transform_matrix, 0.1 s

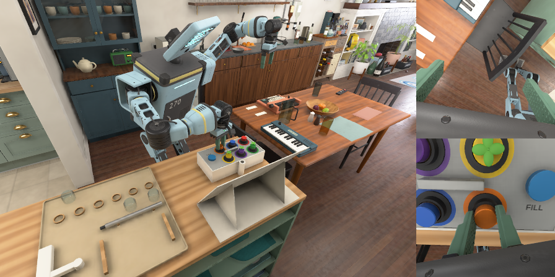R 459 -103 104, 1 0 -100, -17 -99 0, 28. L 425 440 389, 0 0 -100, 0 -100 0, 110. Base. Camera 899 -830 756, -47 66 -58, 81 59 1
right matrix: 0.986 -0.167 0.006 0.459 -0.167 -0.986 0.000 -0.103 0.006 -0.001 -1.000 0.104; gripper: 0.028
left matrix: 1.000 0.001 0.000 0.425 0.001 -1.000 -0.003 0.440 0.000 0.003 -1.000 0.389; gripper: 0.110
base: 0.000 0.000 0.000

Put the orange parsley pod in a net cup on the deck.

right matrix: 0.986 -0.167 0.005 0.459 -0.167 -0.986 0.002 -0.103 0.005 -0.003 -1.000 0.103; gripper: 0.062
left matrix: 1.000 0.001 -0.001 0.425 0.001 -1.000 -0.003 0.440 -0.001 0.003 -1.000 0.389
